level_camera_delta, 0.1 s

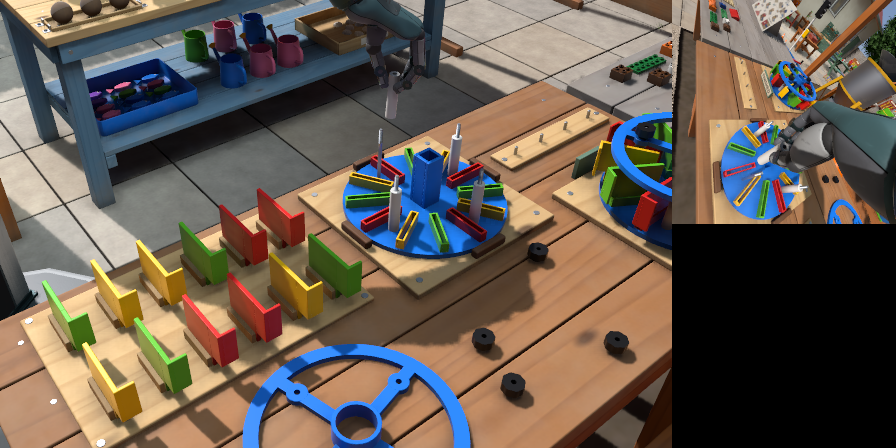R 85 500 935, 0 100 0, 99 0 -17, 7, tips 15 36 125, 21 59 126, 4 55 125. Base. Camera 680, 0 64 77, 100 0 0

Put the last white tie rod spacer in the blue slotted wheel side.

R495501495501502500493t501509497i500492497m500497499 B500500500
